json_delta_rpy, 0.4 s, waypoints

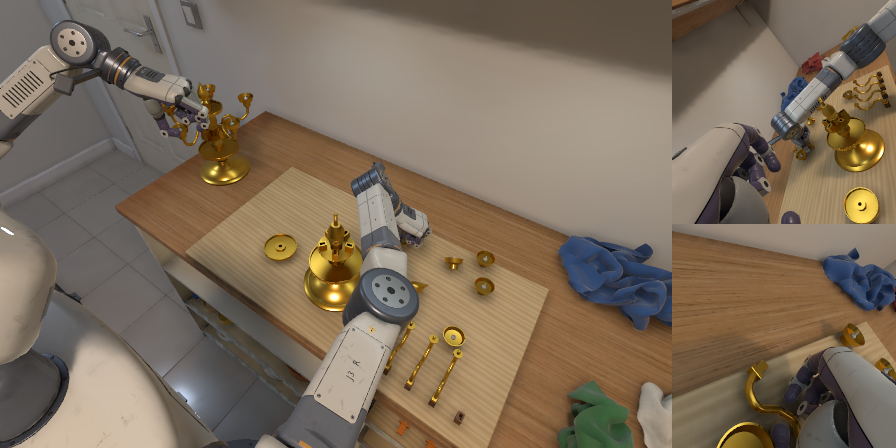R 730 -71 868, -1 0 -100, 54 -84 -1, 11, tips 17 29 106, 18 66 108, 7 44 74, -10 40 66, -21 40 59. L 458 300 1195, 13 -27 -96, -43 85 -30, 25, tips 17 -19 106, 17 -74 107, 6 -44 74, -10 -40 66, -21 -39 60. Base. Camera 131 -288 1603, 54 40 -74, 59 -81 -1

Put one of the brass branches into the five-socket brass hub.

{"right": {"position": {"x": 0.1, "y": 0.0, "z": -1.0}, "grip": 0.03, "thumb": {"thumb_x": 0.0, "thumb_y": 5.0, "thumb_z": 0.0}, "index": {"index_x": 1.0, "index_y": -7.2, "index_z": 0.1}, "middle": {"middle_x": 0.0, "middle_y": -0.3, "middle_z": -0.2}, "ring": {"ring_x": 0.0, "ring_y": 0.0, "ring_z": -0.2}, "little": {"little_x": 0.2, "little_y": 0.0, "little_z": 0.0}}, "left": {"position": {"x": 0.4, "y": -0.2, "z": -0.3}, "thumb": {"thumb_x": 0.0, "thumb_y": -0.1, "thumb_z": 0.0}, "index": {"index_x": 0.0, "index_y": 0.0, "index_z": -0.1}, "middle": {"middle_x": 0.0, "middle_y": 0.1, "middle_z": -0.6}, "ring": {"ring_x": 0.0, "ring_y": -0.1, "ring_z": -0.5}, "little": {"little_x": 0.5, "little_y": -0.1, "little_z": -0.6}}, "base": {"forward": 0.0, "left": 0.1, "turn_left": 0.0}}
